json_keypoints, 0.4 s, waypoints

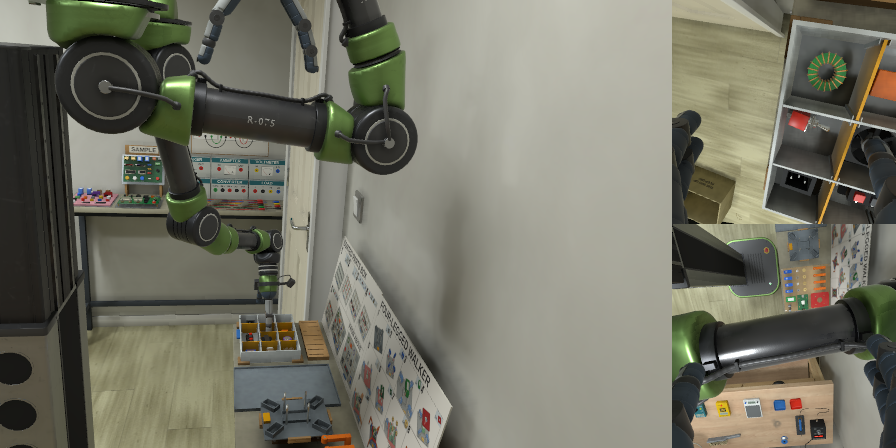R 274 -202 1619, 0 0 -100, 100 0 0, 126, tips 0 -75 146, 12 74 147, -12 74 147. L 356 530 843, -2 21 -98, 8 -97 -21, 126, tips 0 76 145, 12 -74 146, -12 -74 147. Base. Camera 235 -981 1625, 20 93 -30, 98 -18 8
{"right": {"points": [274.1, -202.0, 1738.7, 200.7, -202.1, 1618.9, 346.8, -202.1, 1618.6], "thumb": [0.0, -74.8, 145.6], "index": [11.5, 73.6, 146.7], "middle": [-11.5, 73.6, 146.7]}, "left": {"points": [357.6, 504.5, 959.8, 361.4, 458.9, 827.0, 349.6, 601.1, 858.2], "thumb": [0.0, 75.5, 145.3], "index": [11.5, -73.9, 146.5], "middle": [-11.5, -74.0, 146.6]}, "base": [0.0, 0.0, 0.000]}

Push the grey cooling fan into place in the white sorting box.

{"right": {"points": [274.0, -201.6, 1738.8, 200.8, -201.7, 1618.9, 346.9, -201.7, 1618.7]}, "left": {"points": [356.2, 503.3, 975.0, 359.8, 459.2, 841.7, 347.6, 601.1, 874.5], "thumb": [0.0, 74.6, 145.8], "index": [11.5, -73.8, 146.6], "middle": [-11.5, -73.9, 146.7]}, "base": [0.0, -0.2, 0.000]}
